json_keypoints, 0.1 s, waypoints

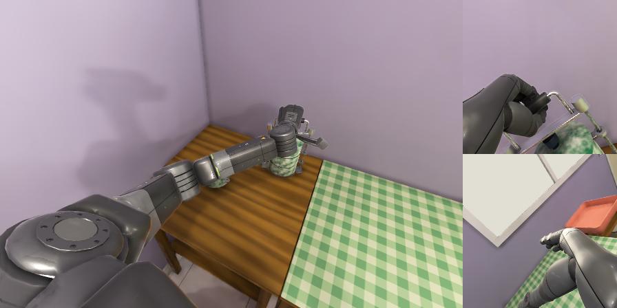R 321 -426 1223, 77 59 -26, 61 -79 5, 96, tips 15 -12 123, 21 106 124, 4 106 125, -13 107 122, -28 104 102. L 707 272 1007, 65 22 -72, -69 -22 -69, 0, tips 16 -47 120, 22 -57 125, 4 -50 122, -12 -51 121, -27 -56 109. Base. Head 38 42. Camera 62 51 1440, 58 46 -67, 62 -78 -1
{"right": {"points": [229.2, -496.6, 1254.2, 285.8, -380.7, 1220.5, 357.1, -472.0, 1225.9], "thumb": [14.9, -12.0, 123.1], "index": [21.1, 105.6, 124.2], "middle": [3.9, 106.3, 125.3], "ring": [-12.6, 106.7, 121.6], "little": [-28.2, 104.4, 102.2]}, "left": {"points": [629.1, 245.8, 1094.3, 700.6, 269.8, 1000.5, 714.4, 274.3, 1014.3], "thumb": [15.7, -46.7, 119.8], "index": [21.6, -56.5, 125.0], "middle": [3.9, -50.1, 122.1], "ring": [-12.2, -50.8, 121.0], "little": [-27.4, -55.8, 109.2]}, "base": [0.0, 0.0, 0.000], "head": [0.669, 0.729]}

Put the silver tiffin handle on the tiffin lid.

{"right": {"points": [229.5, -496.7, 1253.7, 286.2, -380.8, 1220.2, 357.5, -472.1, 1225.7]}, "left": {"points": [628.9, 245.6, 1094.3, 696.0, 267.8, 995.9, 719.2, 275.8, 1019.4], "thumb": [15.2, -29.5, 123.4], "index": [21.5, -67.5, 125.5], "middle": [3.9, -65.3, 124.7], "ring": [-12.2, -64.4, 121.5], "little": [-27.5, -66.8, 109.2]}, "base": [0.4, -0.4, 0.000], "head": [0.666, 0.726]}
